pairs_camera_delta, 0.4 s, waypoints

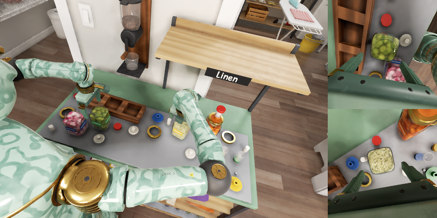R 87 62 842, 3 46 88, 84 46 -27, 104. L -341 -8 844, -11 65 75, -26 71 -65, 104. Base. Camera 802, 11 -65 -75

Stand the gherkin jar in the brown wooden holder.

R: position x=+8 y=+17 z=+58 rotation rx=+0.0 ry=+0.3 rz=+0.1 | L: position x=+21 y=+42 z=+39 rotation rx=+0.0 ry=+0.0 rz=+0.1 | base forward=+0 left=+0 turn_left=+0.0
